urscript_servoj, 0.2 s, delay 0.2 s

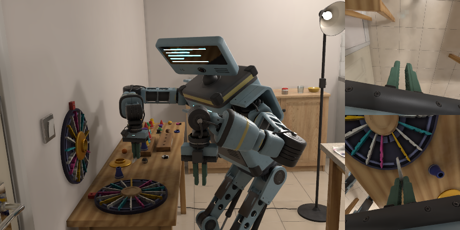R joints 125 29 -97 107 -88 86 27, 471 -101 132, 1 -2 -100, 77 -64 2, 6. L joints 89 71 -39 103 85 -114 76, 456 463 214, 0 0 -100, -77 64 0, 13. Torso joints 372. Base. Camera 979 1383 678, -42 -88 -23, -90 44 -5
servoj([2.1759, 0.5119, -1.6850, 1.8708, -1.5283, 1.5013, 0.4757]) # right
rq_move(241) # right
servoj([1.5596, 1.2456, -0.6758, 1.7935, 1.4900, -1.9811, 1.3309]) # left
rq_move(225) # left
set_torso([0.372])
set_base([0.000, 0.000, 0.0000])

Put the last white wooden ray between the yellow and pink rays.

servoj([2.0545, 0.3585, -1.7323, 1.7050, -1.6274, 1.4105, 0.4771]) # right
rq_move(255) # right
servoj([1.5608, 1.2461, -0.6745, 1.7946, 1.4918, -1.9821, 1.3318]) # left
set_base([0.000, 0.000, 0.0001])
